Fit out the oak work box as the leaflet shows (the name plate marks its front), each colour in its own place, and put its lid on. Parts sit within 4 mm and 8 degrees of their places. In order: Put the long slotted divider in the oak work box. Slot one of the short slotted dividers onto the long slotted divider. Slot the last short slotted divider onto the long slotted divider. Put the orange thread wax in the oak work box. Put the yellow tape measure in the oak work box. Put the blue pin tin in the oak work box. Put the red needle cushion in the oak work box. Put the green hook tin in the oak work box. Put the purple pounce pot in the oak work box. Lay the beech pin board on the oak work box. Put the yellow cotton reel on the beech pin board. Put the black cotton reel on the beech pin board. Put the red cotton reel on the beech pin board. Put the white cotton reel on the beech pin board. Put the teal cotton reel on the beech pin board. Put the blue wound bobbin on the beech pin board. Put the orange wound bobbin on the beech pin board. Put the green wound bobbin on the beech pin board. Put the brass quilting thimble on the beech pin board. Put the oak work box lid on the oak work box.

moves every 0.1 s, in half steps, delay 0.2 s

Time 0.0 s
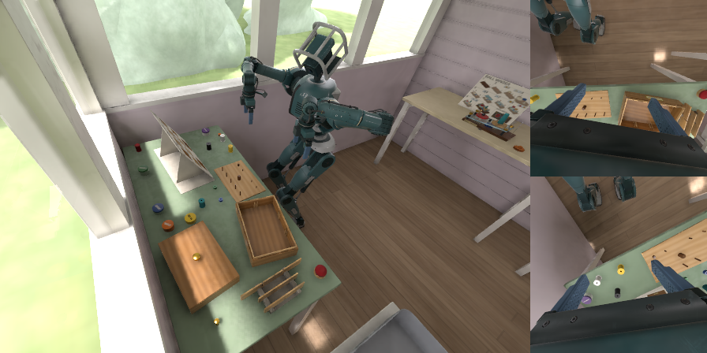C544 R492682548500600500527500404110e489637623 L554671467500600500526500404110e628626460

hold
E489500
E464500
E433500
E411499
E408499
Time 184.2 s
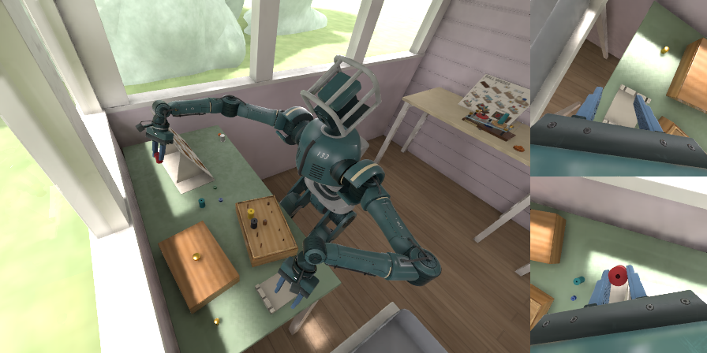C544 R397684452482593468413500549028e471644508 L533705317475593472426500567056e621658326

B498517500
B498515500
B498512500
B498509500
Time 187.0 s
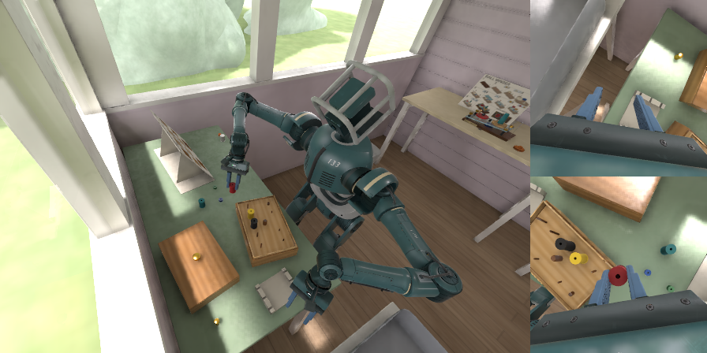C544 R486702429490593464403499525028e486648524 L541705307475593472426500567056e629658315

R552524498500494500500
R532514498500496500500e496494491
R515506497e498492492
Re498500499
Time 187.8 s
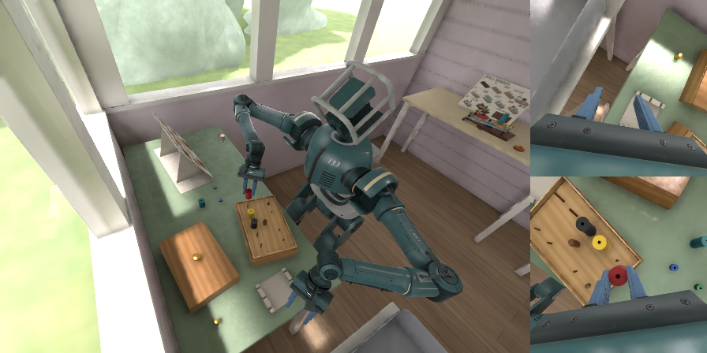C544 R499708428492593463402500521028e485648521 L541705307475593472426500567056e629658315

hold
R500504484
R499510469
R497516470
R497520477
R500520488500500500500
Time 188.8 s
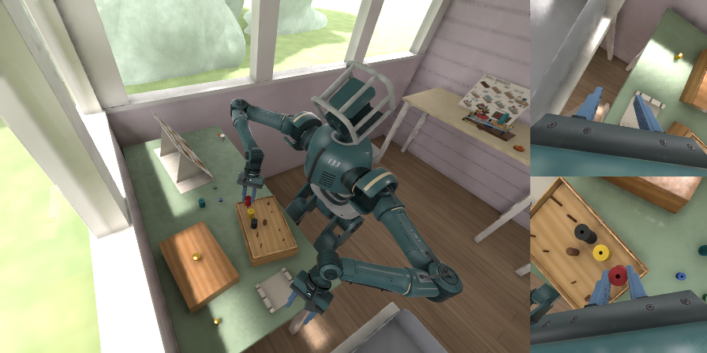C544 R498714422492593463402500521028e481651514 L541705307475593472426500567056e629658315

R500522500
R499512502
hold
hold
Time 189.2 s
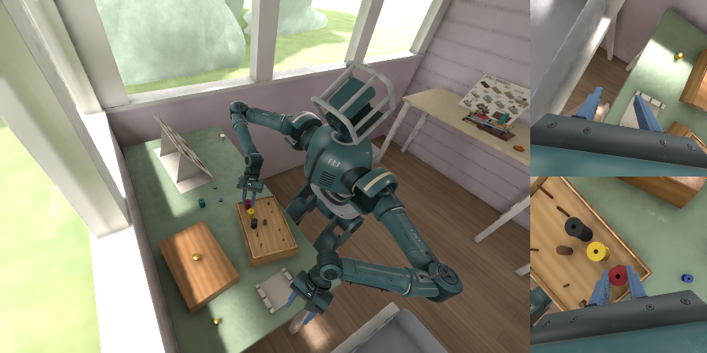C544 R498720422492593463402500521028e481654513 L541705307475593472426500567056e629658315

hold
R500500500500500500510
R500500500500500500508
hold
hold
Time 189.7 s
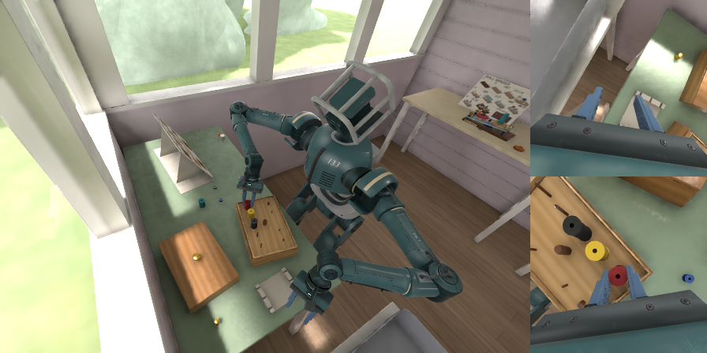C544 R498720422492593463402500521030e481654513 L541705307475593472426500567056e629658315

R500490500
R500470500e503478499
R501458503500500500509
R498460508
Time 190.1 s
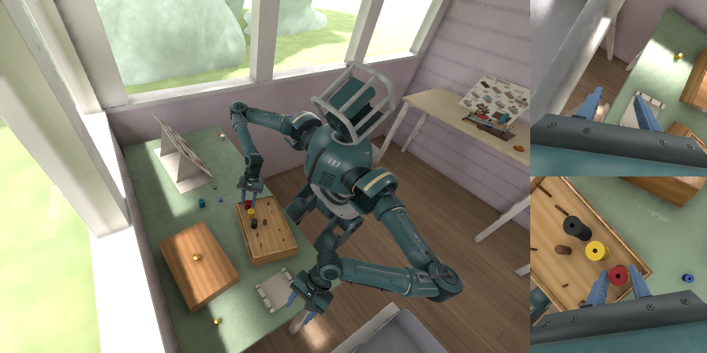C544 R498719422492593463402500521036e481652513 L541705307475593472426500567056e629658315

R491470527503502499500
R480484558
R474496584503502499500
R471504597503504499500
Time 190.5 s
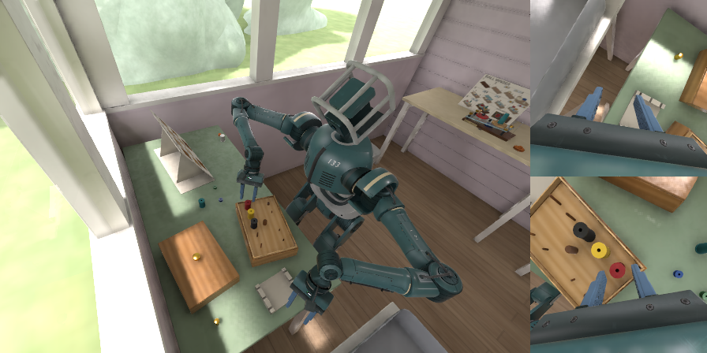C544 R497711425492593464402500522045e483649517 L541705307475593472426500567056e629658315

R469508600504504498500
R468510602505504499500
R468510602
R468510602503502499500
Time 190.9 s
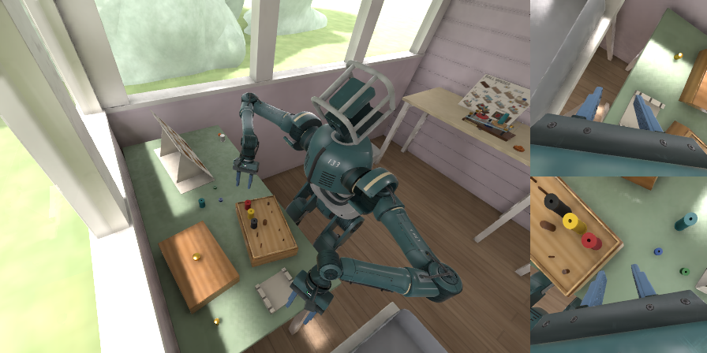C544 R491711445492594466403500524045e495654539 L541705307475593472426500567056e629658315

R468510602504504498500
R468510602505504499500
R466510601505504499500e575524537
R465510603e571522533
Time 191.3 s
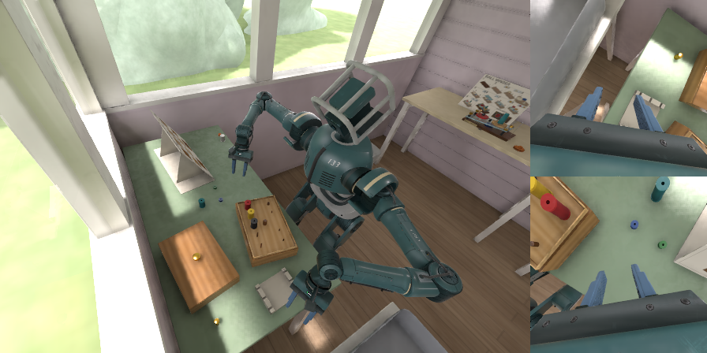C544 R483714468492594468404501526045e514659556 L541705307475593472426500567056e629658315

R466510601503502499500e561518522
R468510602505504499500
R468510602
R468510602504504500500
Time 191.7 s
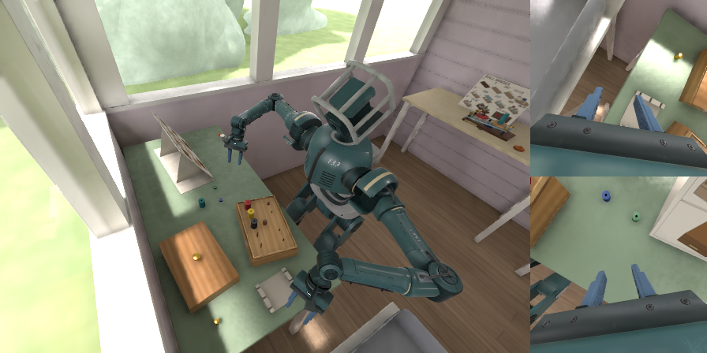C544 R475716494492595471404501529045e533664564 L541705307475593472426500567056e629658315

R468510602504504500500e525506505
R466510601505504499500e519510504
R466510601
R466510601503502499500
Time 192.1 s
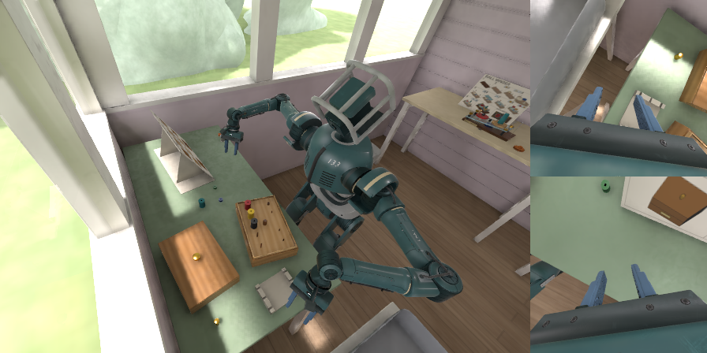C544 R469718514492596474405500531045e539665566 L541705307475593472426500567056e629658315

R468510602504504500500
R466508601504504500500e488500497
R466508601505504499500e480502495
R466510601505504499500e472500493
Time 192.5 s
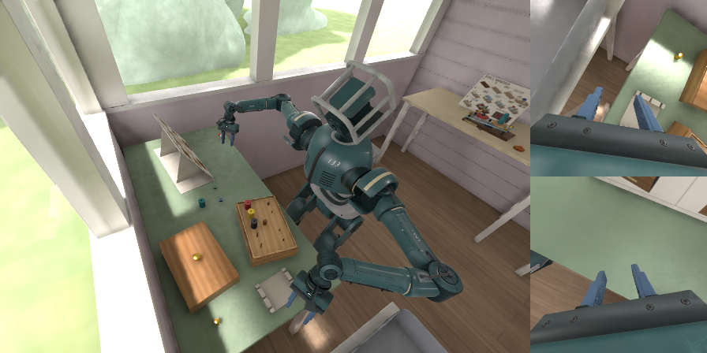C544 R461720536492597476406500534045e539664566 L541705307475593472426500567056e629658315

R469510596504504500500
R473508586
R476506569504502500500
R483504545
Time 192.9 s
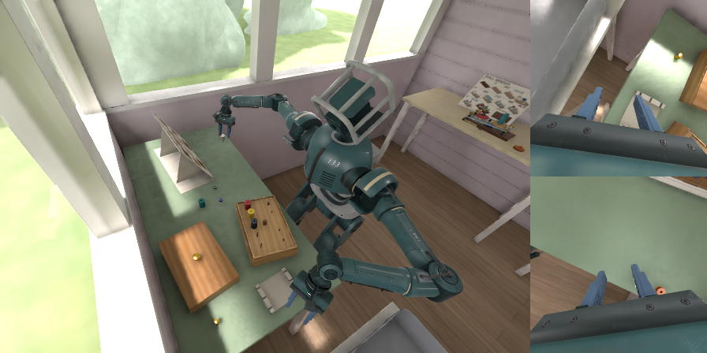C544 R453722561492597479407500537045e532664564 L541705307475593472426500567056e629658315

R490502524
hold
R499500502
hold
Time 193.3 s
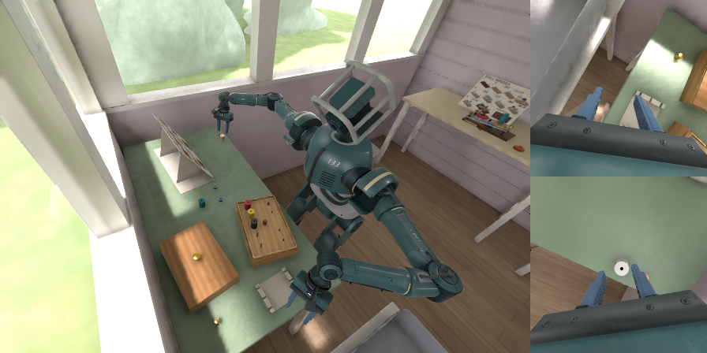C544 R450723570492598480407500537045e528663563 L541705307475593472426500567056e629658315

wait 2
R497518501
R496536500
R497544498
R498542499
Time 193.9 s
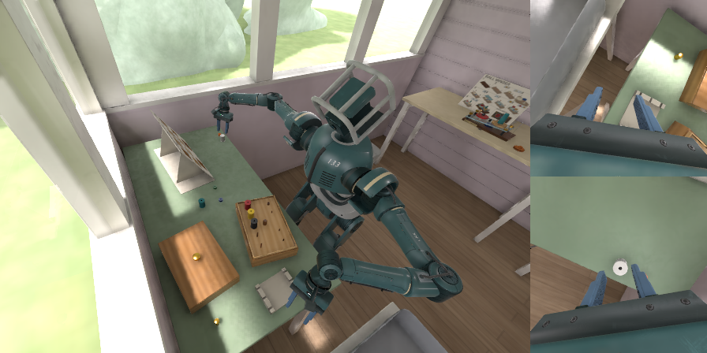C544 R450724570492598481407500537045e527662562 L541705307475593472426500567056e629658315

R500536500
R500528500
R500516500
hold
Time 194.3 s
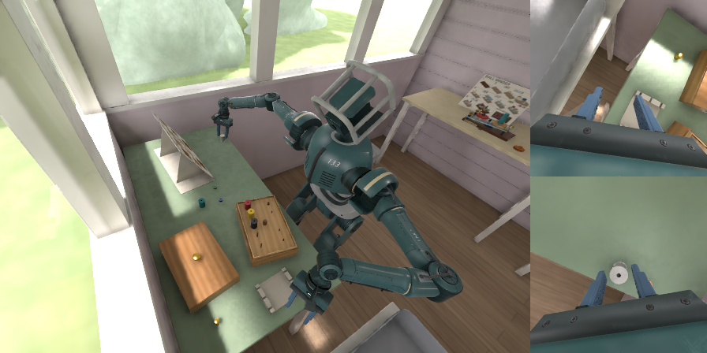C544 R450734570492598481407500537045e524662561 L541705307475593472426500567056e629658315

hold
R498498499500502500460
R498500499500502500460
R500500500500500500461
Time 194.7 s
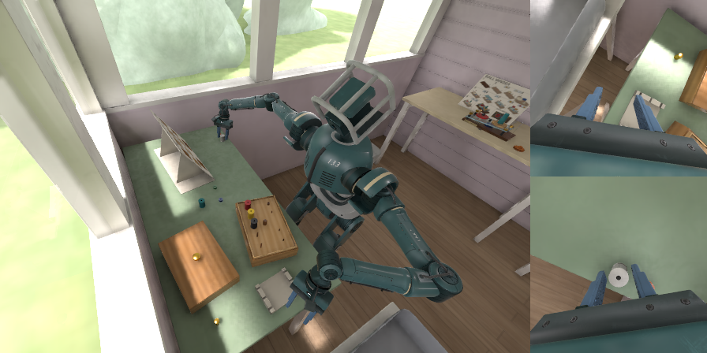C544 R450736570492598481407500537045e524662561 L541705307475593472426500567056e629658315

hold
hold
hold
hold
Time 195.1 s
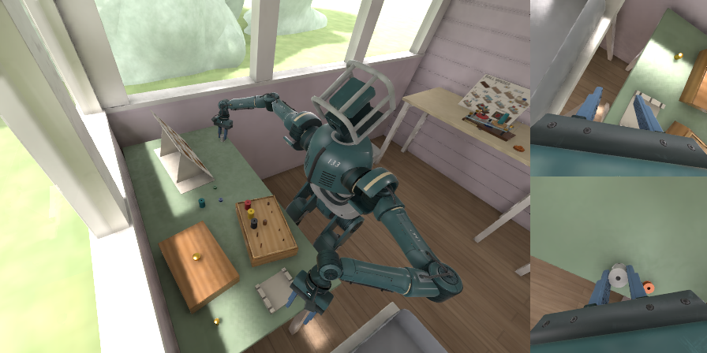C544 R450736570492598481407500538028e524662561 L541705307475593472426500567056e629658315

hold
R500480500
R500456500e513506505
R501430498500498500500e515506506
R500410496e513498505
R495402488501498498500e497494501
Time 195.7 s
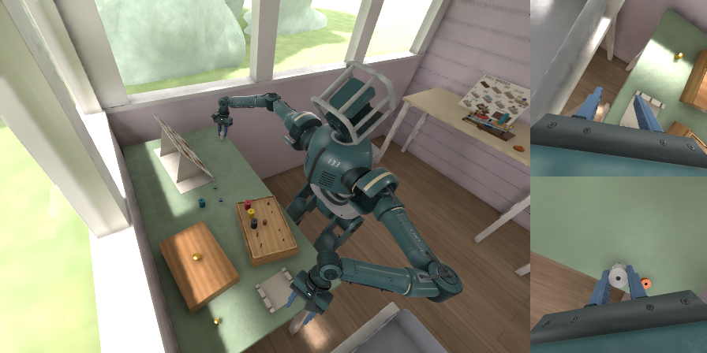C544 R450729570492598481407500538028e526663562 L541705307475593472426500567056e629658315

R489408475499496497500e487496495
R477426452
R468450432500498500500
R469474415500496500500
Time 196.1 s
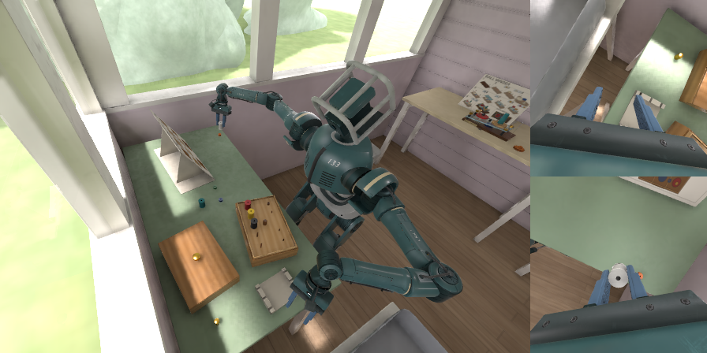C544 R448708566492598480407500536028e526662562 L541705307475593472426500567056e629658315

R475492404
R490500399500498500500
R509500398500498500500
R526500401498498499500
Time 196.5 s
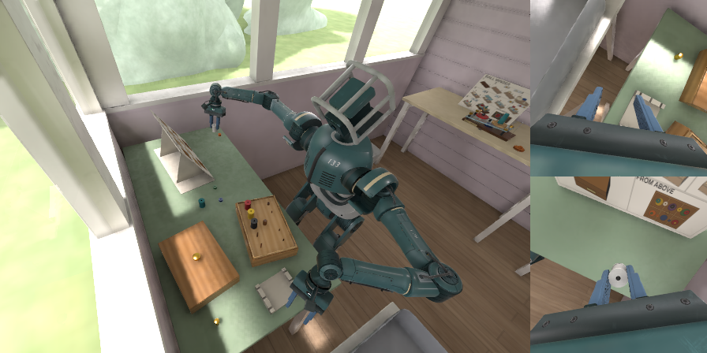C544 R442704543493598481406500534028e521660560 L541705307475593472426500567056e629658315

R536500403498498499500
R541500403
R544500405498496499500e504504500
R544500405e497504498
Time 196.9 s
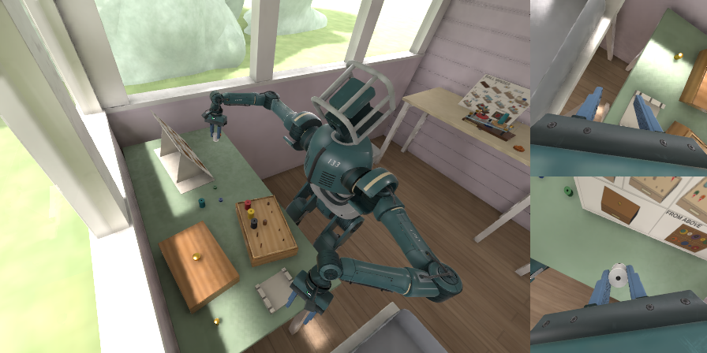C544 R449704521493598481405500533028e522660560 L541705307475593472426500567056e629658315

R544498405e491502495
R544500405500498500500
R544500405500496500500
R543500407
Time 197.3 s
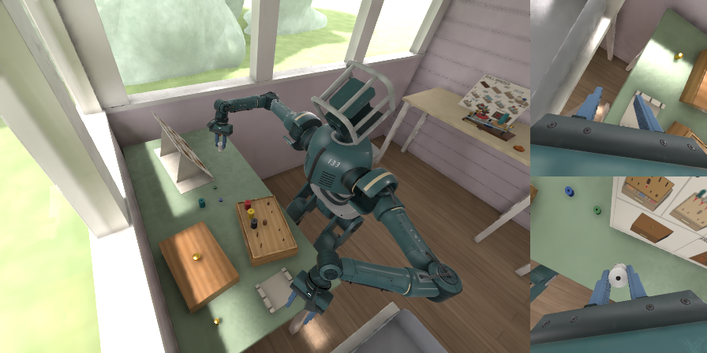C544 R458703503494598480405500531028e521660560 L541705307475593472426500567056e629658315

R543500407498498499500
R544500405
R542498404499498502500
R543498407500496500500
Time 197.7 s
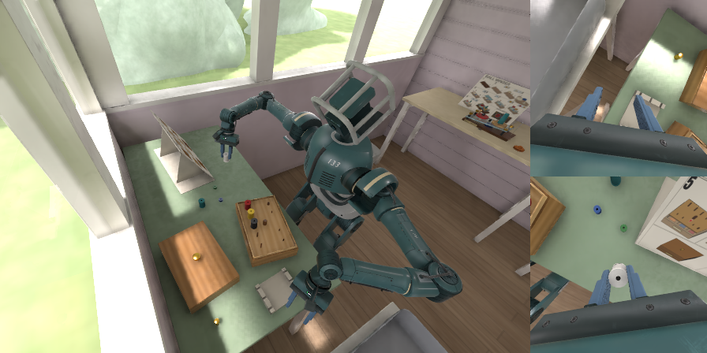C544 R468704482494598480404500529028e514658556 L541705307475593472426500567056e629658315

R543500407498496499500e443480448
R544500405e440474439
R544498405
R543500407500498500500
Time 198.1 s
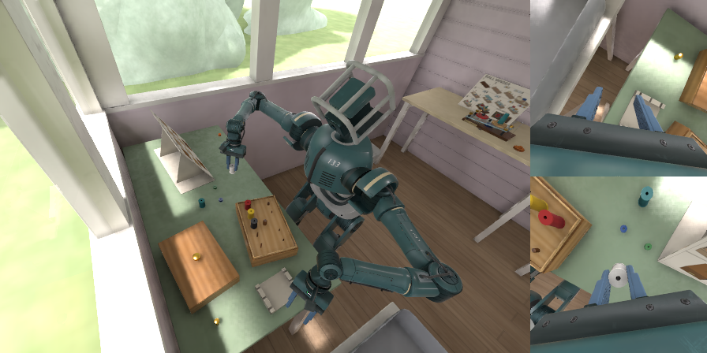C544 R479703458494598480404500527028e499653543 L541705307475593472426500567056e629658315

R542500404500496500500
R544500405
R544500405497498501500e457478403
R541500406497498501500e466476401
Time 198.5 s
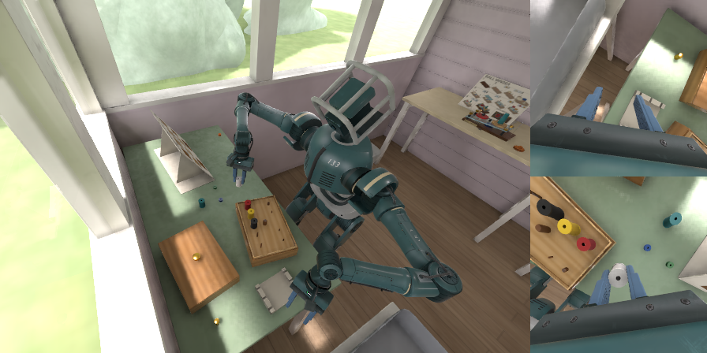C544 R488704440495598480403500525028e488649529 L541705307475593472426500567056e629658315

R541498406500498500500
R544498405500498500500
R544500405498496499500
R543502407
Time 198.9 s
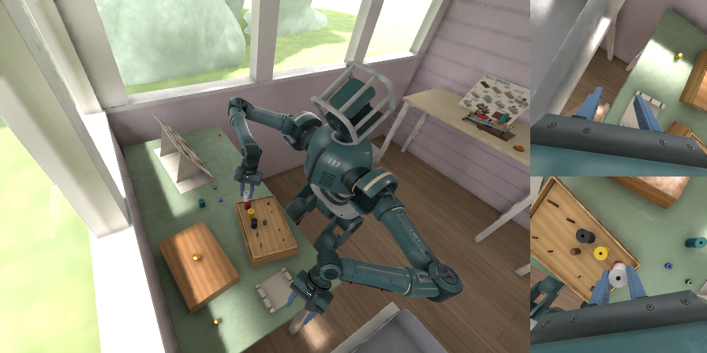C544 R498703419495598480403500524028e480645505 L541705307475593472426500567056e629658315

R542504409
R540508417499498502500e512494405
R533514429
R519520456497498501500
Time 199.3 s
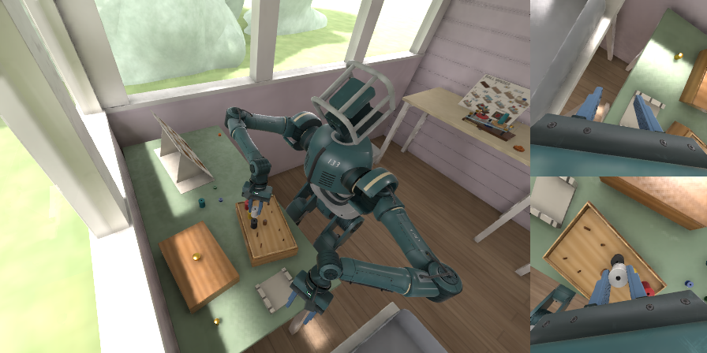C544 R508705396496598480402500522028e480643476 L541705307475593472426500567056e629658315

R509522480498498499500
R503514495
hold
hold
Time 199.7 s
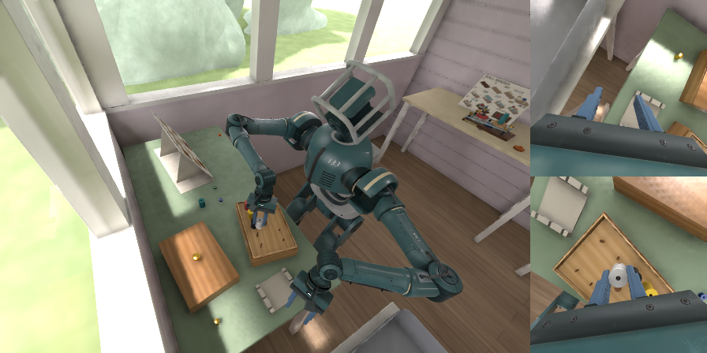C544 R511708390496598479402500521028e481645469 L541705307475593472426500567056e629658315

hold
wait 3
R496504486
R494512475
R496518479
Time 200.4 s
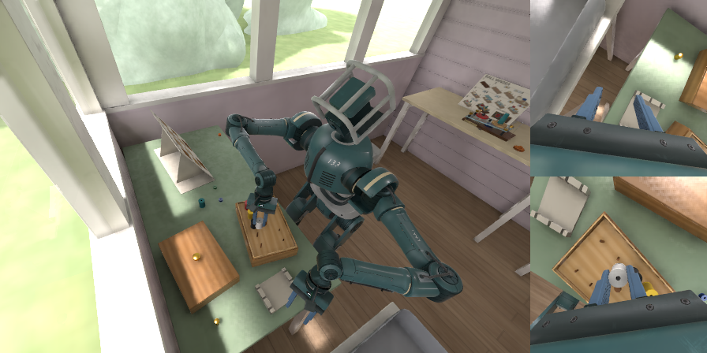C544 R511709390496598479402500521028e482646468 L541705307475593472426500567056e629658315

R498520487
R499520495500500500500
R499522497
R500528500
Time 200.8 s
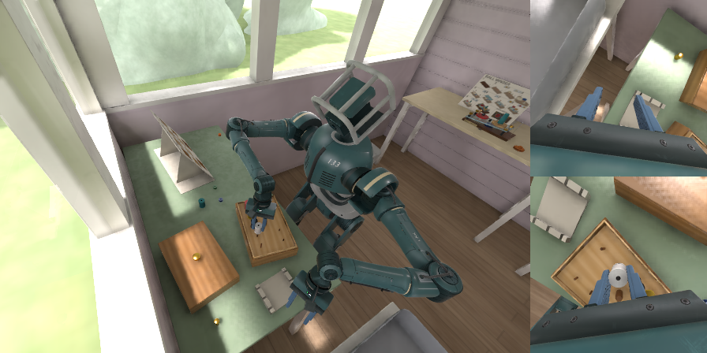C544 R511712386496598479402500521028e482648465 L541705307475593472426500567056e629658315

R500534500
R500528500
R500520500
R500510500
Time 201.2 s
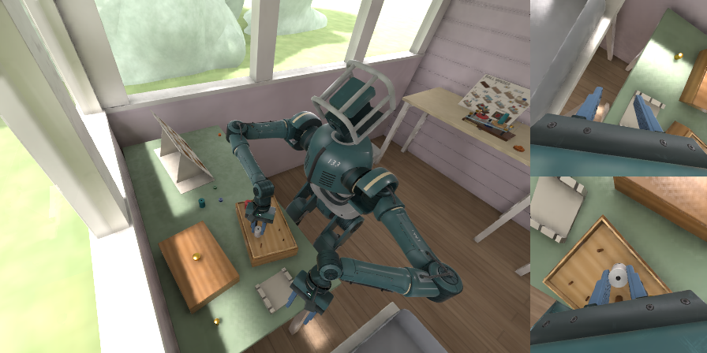C544 R510718385496598479402500521028e482651464 L541705307475593472426500567056e629658315

hold
R500500500
hold
R500500500500500500510
R500500500500500500508
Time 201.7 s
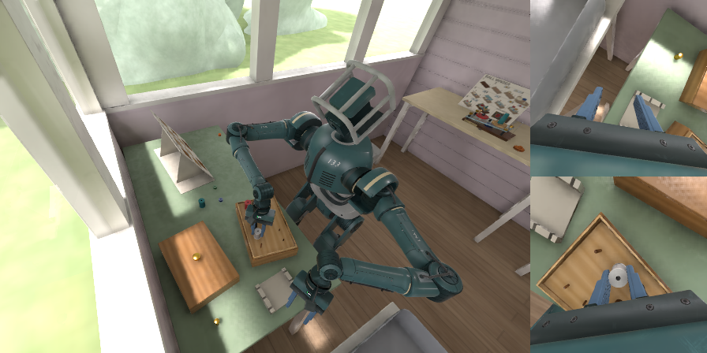C544 R510721385496598479402500521028e482652464 L541705307475593472426500567056e629658315

hold
hold
R500498500
R500480500
R499462502500500500509
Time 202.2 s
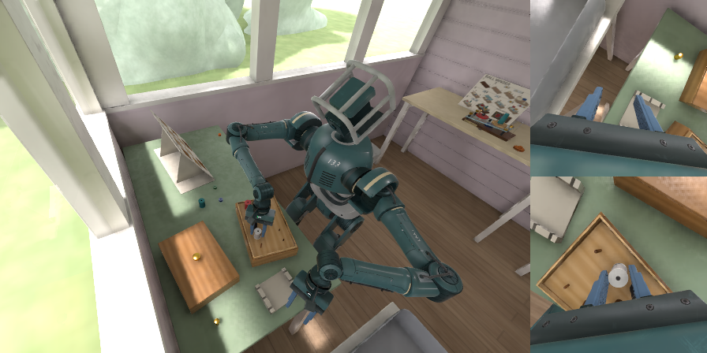C544 R510721385496598479402500521036e482652464 L541705307475593472426500567056e629658315

R495458504
R488464509
R463480527
R439496545
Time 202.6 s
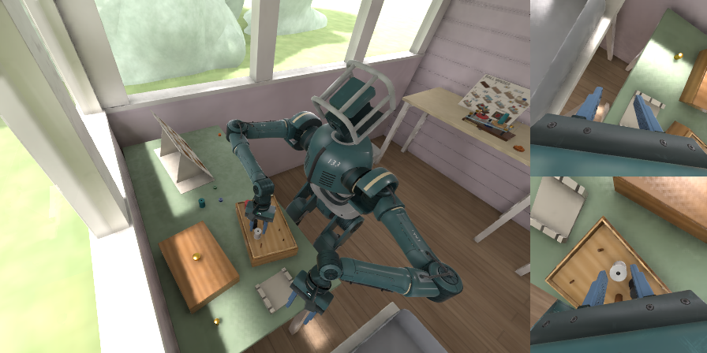C544 R510714386496598479402500521045e482649465 L541705307475593472426500567056e629658315

R423508557e484502574
R415514561
R414516563502500501500
R414516563
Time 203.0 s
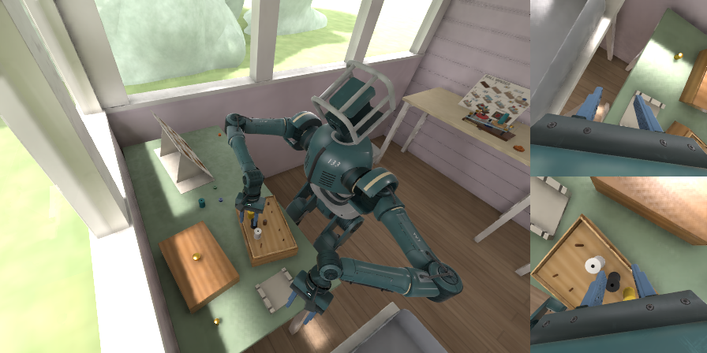C544 R498712394496598479402500521045e479648478 L541705307475593472426500567056e629658315

R414518563
R415518561
R413518560
R412516562e507506548
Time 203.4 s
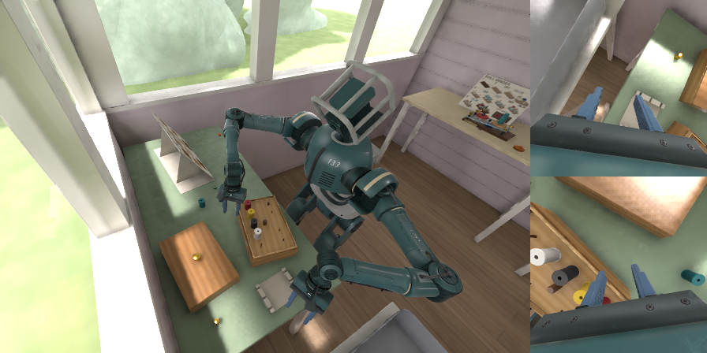C544 R479716408496598480402500521045e478652494 L541705307475593472426500567056e629658315

R414516563
R415514561500500500500
R423516557
R432514548
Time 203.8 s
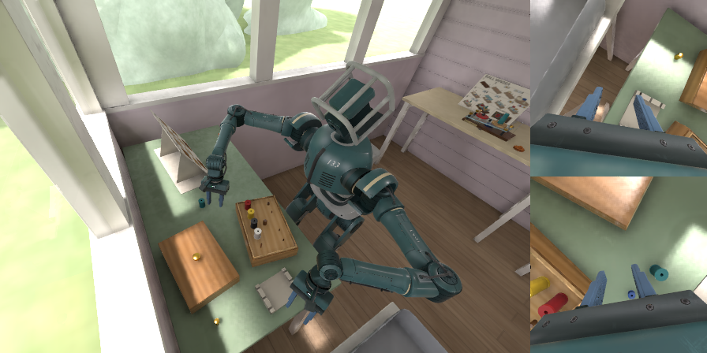C544 R457720424496598480402500521045e480655508 L541705307475593472426500567056e629659315

R451510536
R471506522
R485502510
hold
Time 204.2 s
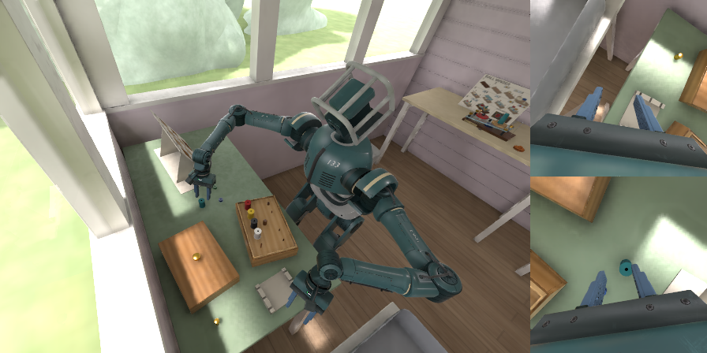C544 R444723433496598480402500521045e480657510 L541705307475593472426500567056e629659315

hold
hold
hold
R500518500
R498536499
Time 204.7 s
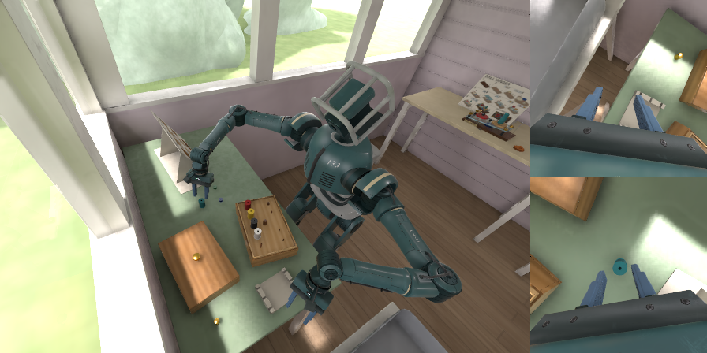C544 R443723434496598480402500521045e480657511 L541705307475593472426500567056e629659315

R498546499
R498544499
R500538500
R500528500
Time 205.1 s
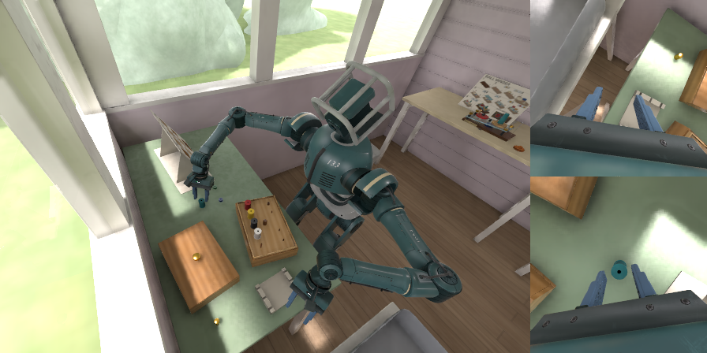C544 R442731434496598480402500521045e480661509 L541705307475593472426500567056e629659315

R502516501
R500504500
hold
R500500500500500500460
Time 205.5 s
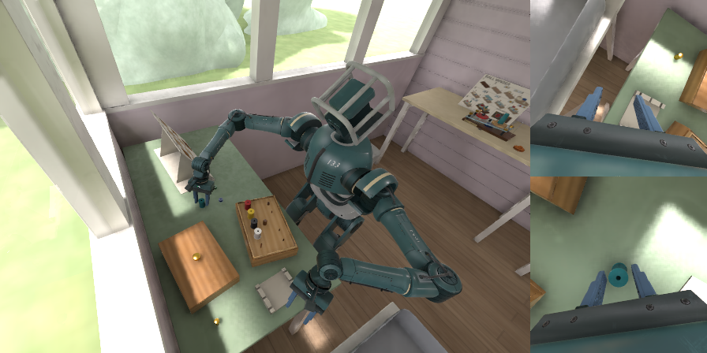C544 R442736434496598480402500521045e480662509 L541705307475593472426500567056e629659315

R500500500500500500460
R500500500500500500461
hold
hold
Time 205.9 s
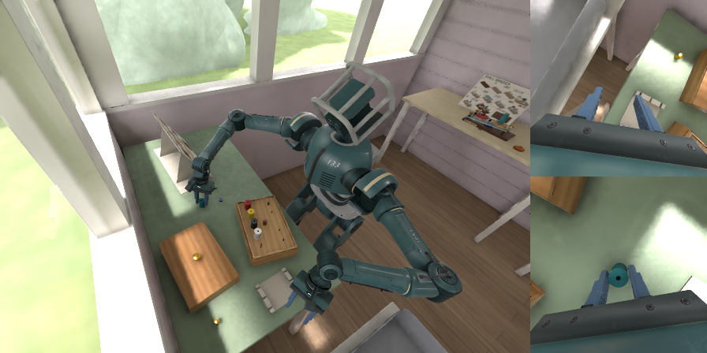C544 R442736434496598480402500521030e480662509 L541705307475593472426500567056e629659315

hold
R500480500e501484503
R500456500
R500430500
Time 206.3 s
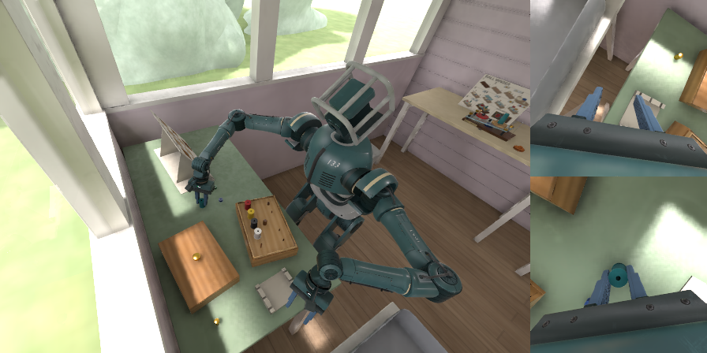C544 R442736434496598480402500521028e480662509 L541705307475593472426500567056e629659315

R504414498
R512402491
R525406482
R545424464
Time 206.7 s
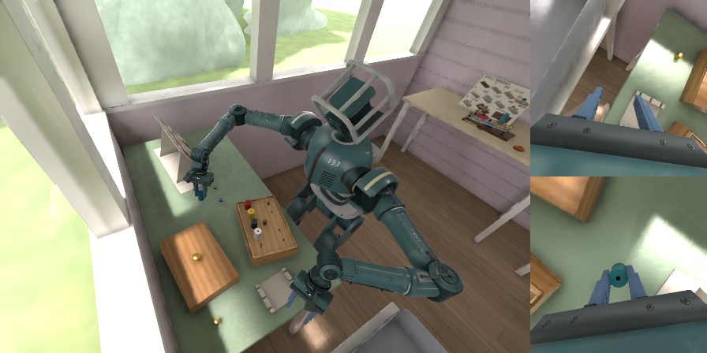C544 R443716433495598480402500521028e480654511 L541705307475593472426500567056e629658315

R564448450
R574472441e497474470
R579490437
R581498437
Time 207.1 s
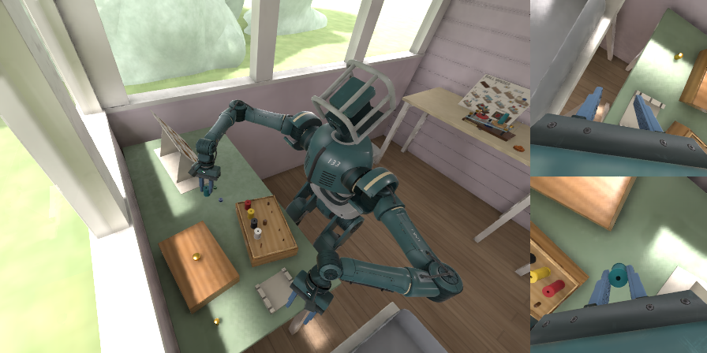C544 R454704425495598480402500521028e480649509 L541705307475593472426500567056e629658315

R581498437
R581500437
R580500435
R581500437
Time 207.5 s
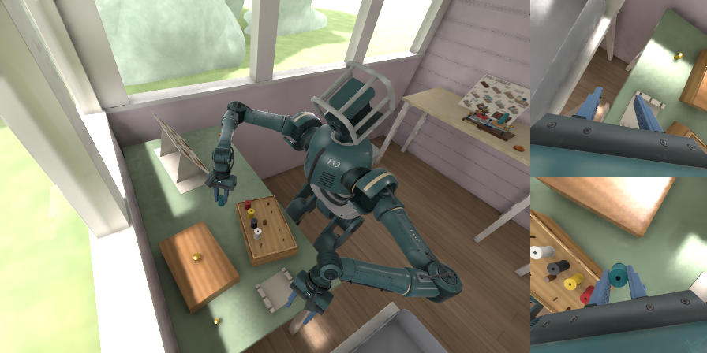C544 R472703411495598480402500521028e479646499 L541705307475593472426500567056e629658315

R581500437
R580500438e509486426
R580500438
R580500436
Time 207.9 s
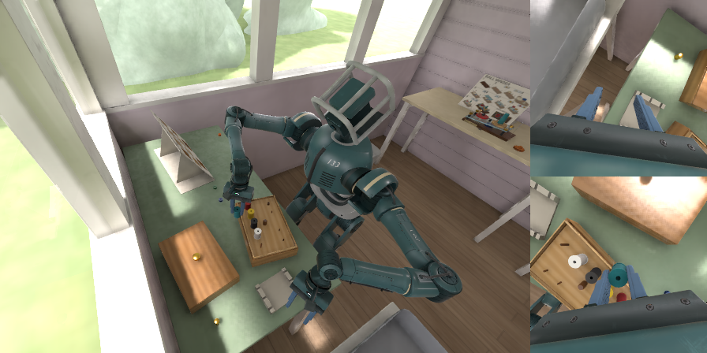C544 R491704397496598480402500521028e479644484 L541705307475593472426500567056e629658315

R579504437
R572510445
R560516454
R538520471
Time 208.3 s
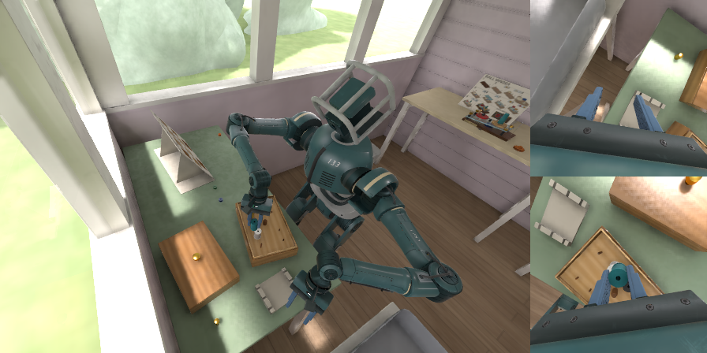C544 R508704383496598480402500521028e483642466 L541705307475593472426500567056e629658315

R517520487
R505512496
R501504498
hold
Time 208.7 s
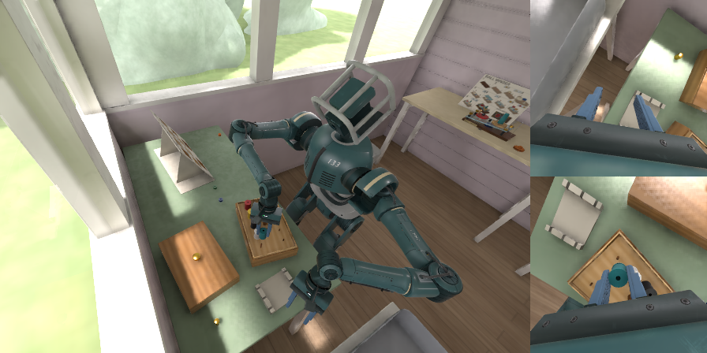C544 R515708378496598480402500521028e486644457 L541705307475593472426500567056e629658315

hold
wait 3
R498506487
R495512476
R494518478
